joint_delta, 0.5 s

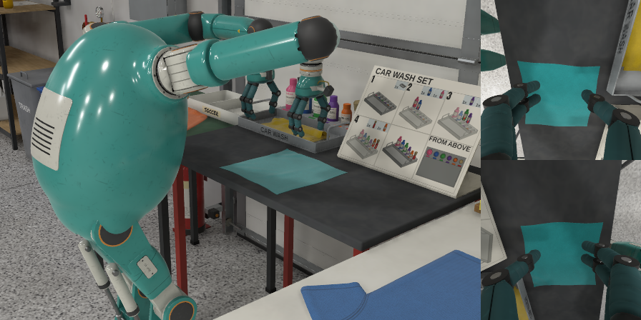R joints 114 93 -93 125 102 -78 -126, 399 -299 955, 1 0 -100, -100 1 -1, 63, tips 0 -40 145, 12 40 146, -12 39 147. L joints 111 24 -71 94 -87 93 93, 403 -88 956, 1 0 -100, 100 -1 1, 63, tips 0 41 146, 12 -40 147, -12 -39 147. Torso joints 439. Base. Camera -768 -1503 1468, 57 74 -34, 79 -61 -1

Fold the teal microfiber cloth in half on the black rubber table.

R468490490501471529506501i500500500m500500500 L478494484500479480499499i500500500m500500500 B500500500
